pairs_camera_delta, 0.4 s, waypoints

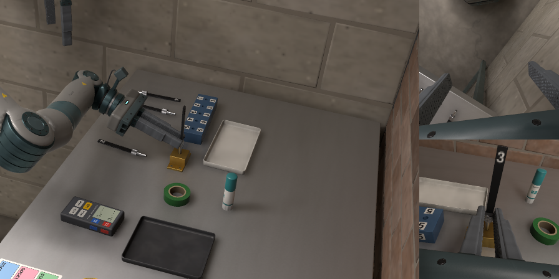R -78 1 1429, 87 49 5, -26 55 -80, 15. L -419 -305 1615, -10 80 59, -50 -55 67, 128. Camera 919, 9 -80 -59

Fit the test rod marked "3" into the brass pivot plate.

R: position x=-2 y=+9 z=+6 grip=-7 | L: position x=+0 y=+0 z=+0 rotation rx=+0.0 ry=+0.0 rz=-0.1
